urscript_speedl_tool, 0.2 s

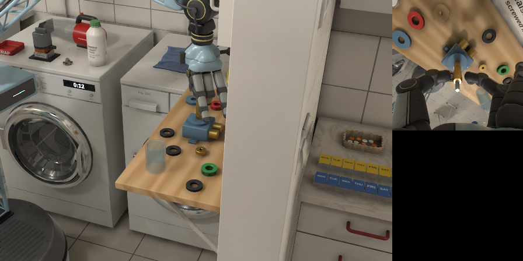R 28 712 1299, 0 100 -1, 35 -1 -94, 28, tips 0 -27 158, 30 124 157, 0 25 160, -30 122 159. Base. Camera 1799, 1 53 85, 100 -2 0

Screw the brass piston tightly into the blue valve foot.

speedl(in_tool([0.002, 0.001, -0.002, 0.01, 0.00, -1.71]), a=5)
rq_move(209)
set_thumb([0.000, 0.000, 0.000])
set_index([0.000, 0.000, 0.000])
set_middle([0.000, 0.000, 0.000])
set_ring([0.000, 0.000, 0.000])
set_base([0.000, 0.000, 0.00])
